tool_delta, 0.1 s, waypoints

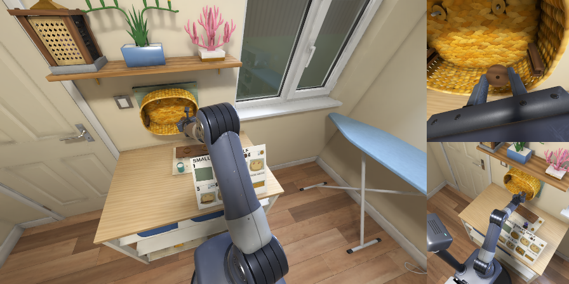R -180 499 737, -34 35 87, 89 -18 42, 38. Base. Head -14 43. Camera 810, 0 68 73, 100 0 0

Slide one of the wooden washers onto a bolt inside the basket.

R524503499495512507463 B501500500 E499500
